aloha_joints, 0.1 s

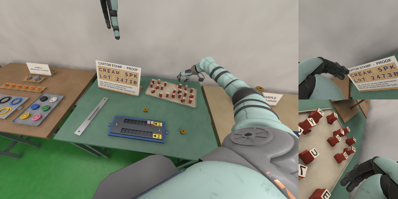R joints 36 66 -24 61 116 -68 -49, 548 -510 80, 17 -16 -97, 68 73 0, 25, tips 13 21 104, 20 59 105, 5 59 105. L joints 143 31 -96 77 -101 93 -134, 462 -73 471, 0 0 -100, -100 0 0, 81, tips 13 10 103, 20 -89 104, 5 -89 105. Torso joints 297. Base. Head -23 47. Camera 104 -34 570, 58 -26 -77, -39 -92 3
[2.502, 0.548, -1.674, 1.349, -1.763, 1.622, -2.345, 1.00, 0.013, 0.010, 0.103, 0.020, -0.089, 0.104, 0.005, -0.089, 0.105, 0.624, 1.157, -0.415, 1.063, 2.024, -1.187, -0.859, 0.32, 0.013, 0.021, 0.104, 0.020, 0.059, 0.105, 0.005, 0.059, 0.105, 0.297, 0.000, 0.000, 0.000, -0.399, 0.816]

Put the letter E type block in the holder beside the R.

[2.501, 0.546, -1.674, 1.346, -1.763, 1.622, -2.346, 1.00, 0.013, 0.010, 0.103, 0.020, -0.089, 0.104, 0.005, -0.090, 0.105, 0.621, 1.146, -0.416, 1.057, 2.016, -1.178, -0.868, 0.32, 0.013, 0.021, 0.104, 0.020, 0.059, 0.105, 0.005, 0.058, 0.105, 0.297, 0.000, 0.000, 0.000, -0.399, 0.816]
